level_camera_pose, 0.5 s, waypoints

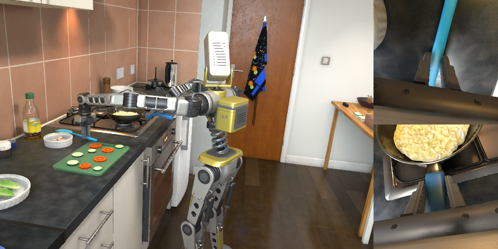R -191 521 1913, -70 70 17, 24 0 97, 33. L -513 606 1685, 1 100 0, 50 -1 87, 18. Base. Camera 618, 2 29 96, 100 -6 0
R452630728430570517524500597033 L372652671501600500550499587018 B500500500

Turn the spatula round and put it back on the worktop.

R452630728430570517523500597000 L374634670501600500574500567000
